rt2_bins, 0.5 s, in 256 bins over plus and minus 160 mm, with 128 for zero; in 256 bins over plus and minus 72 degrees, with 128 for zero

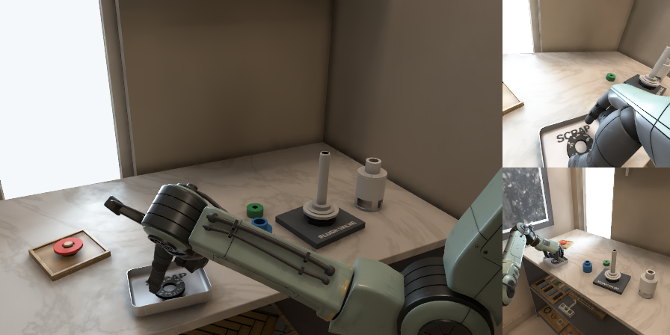R 540 360 45, 29 27 -92, 68 -73 0, 41, tips 20 15 149, 20 97 150, 8 53 84, -13 49 76. Base. Camera -132 484 550, 84 -35 -41, -38 -92 1

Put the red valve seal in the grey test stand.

0 128 128 142 128 128 128 168 128 128 128 128 127 128 128 127 130 128 128 129 128 128 128
